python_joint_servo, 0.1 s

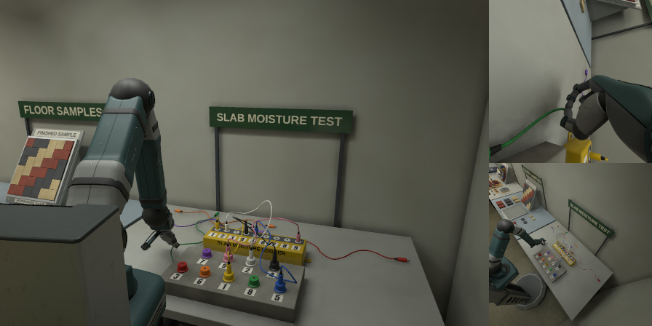R joints -4 41 127 -36 -47, 571 18 35, 35 -42 -84, 77 64 0, 0, tips 19 37 107, 22 49 108, 6 45 63. Torso joints 692. Base. Camera -420 -315 597, 96 9 -25, 9 -100 0
arm.servo_j([-0.063, 0.714, 2.220, -0.631, -0.823])
arm.gripper.move(0.000)
arm.move_thumb(0.019, 0.037, 0.107)
arm.move_index(0.022, 0.049, 0.108)
arm.move_middle(0.006, 0.045, 0.063)
torso.move(0.692)
base.move(0.000, 0.000, 0.000)

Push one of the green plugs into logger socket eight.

arm.servo_j([-0.068, 0.644, 2.238, -0.579, -0.819])
arm.move_thumb(0.019, 0.044, 0.103)
arm.move_index(0.021, 0.043, 0.104)
arm.move_middle(0.006, 0.044, 0.062)
